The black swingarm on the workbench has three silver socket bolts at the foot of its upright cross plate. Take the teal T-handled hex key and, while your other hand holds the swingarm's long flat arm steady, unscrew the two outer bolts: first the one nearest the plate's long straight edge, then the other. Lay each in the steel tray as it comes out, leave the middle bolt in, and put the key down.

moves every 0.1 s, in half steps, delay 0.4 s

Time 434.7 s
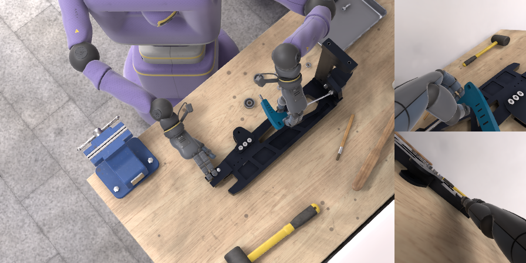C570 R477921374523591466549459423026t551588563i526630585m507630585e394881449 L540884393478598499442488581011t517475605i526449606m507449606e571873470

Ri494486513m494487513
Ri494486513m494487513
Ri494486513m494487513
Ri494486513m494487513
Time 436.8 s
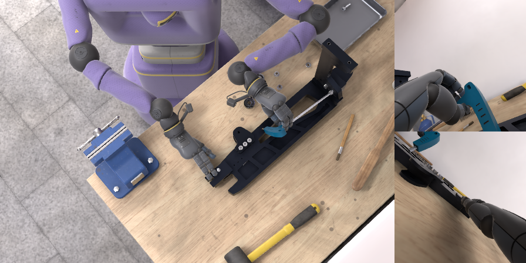C570 R477921374523591466549459423026t551588563i526630585m507630585e394881449 L540892390547561436448578536011t517475605i526449606m507449606e570885472

Ri494487512m494488512 L489494501523510516500
Ri494487513m494488512 L486498502542516527500
Ri494487513m494488512 L485496505555520536500
Ri494487513m494488512 L486494509564524541500e507466501
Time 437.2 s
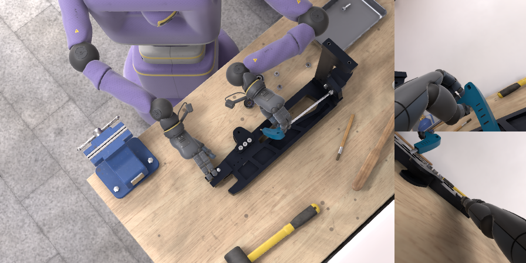C570 R477921374523591466549459423026t551588563i526630585m507630585e394881449 L539892389545563437447576539011t517475605i526449606m507449606e569885470

Ri494487513m494488512 L488494512567526543500e503464496
Ri494487512m494488512 L489492514568526545500
Ri494487512m494488512 L493490512556522538500
Ri494487512m494488512 L500486509536514529500
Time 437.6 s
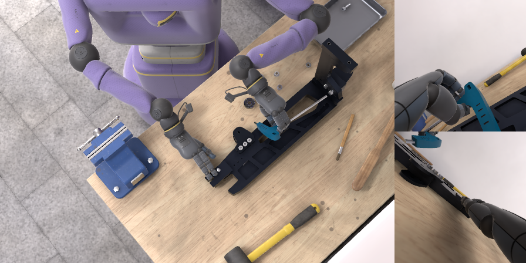C570 R477921374523591466549459423026t551588563i526630584m507630584e394881449 L536892390523588458441546566011t517475605i526449606m507449606e571880471

Ri494487513m494487512 L512478506514504524500
Ri494487513m494487512 L523468502497496521500
Ri494487513m494487512 L528464502489492519500
Ri494487513m494487512 L525468501488492517500
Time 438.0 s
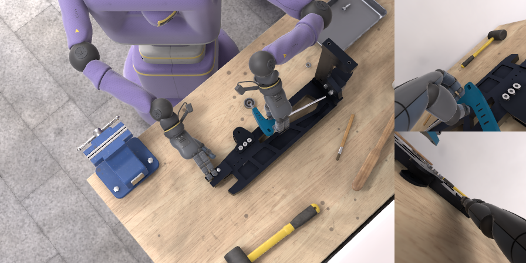C570 R477921374523591466549459423026t551588563i526630584m507630584e394881449 L534891393489599502448493585011t517475605i526449606m507449606e570875469

Ri494487513m494487512 L516478501493494512500
Ri494487513m494487512 L507490501
Ri494487513m494487512 L502496504
Ri494487513m494487512 L502496504
